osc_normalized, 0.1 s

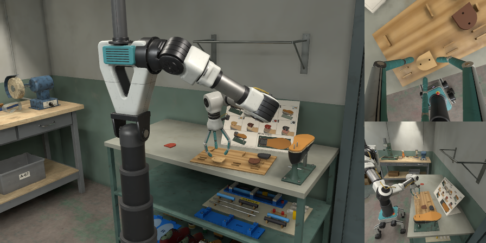R 477 -182 869, 23 1 -97, -85 -49 -21, 71, tips 0 -43 199, 36 21 199, -36 21 199. Base. Camera -1046 -797 1501, 85 45 -27, 46 -89 -3

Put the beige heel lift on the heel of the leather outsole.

[0.013, 0.000, -0.035, 0.001, 0.089, 0.000, 0.36, 0.000, 0.000, 0.000, 0.000, 0.000, 0.000, 0.000, 0.000, 0.000, 0.000, 0.000, 0.000]
